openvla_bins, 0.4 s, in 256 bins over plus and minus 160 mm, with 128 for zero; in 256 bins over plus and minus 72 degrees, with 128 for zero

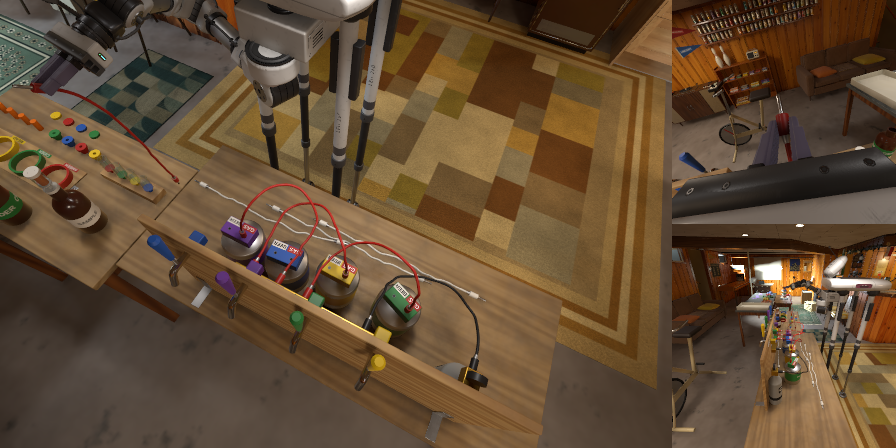R -563 -269 644, -54 82 -18, -84 -51 21, 16. Base. Camera 1085, 5 -47 -88

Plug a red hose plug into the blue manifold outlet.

135 118 130 127 123 122 1 128 128 128
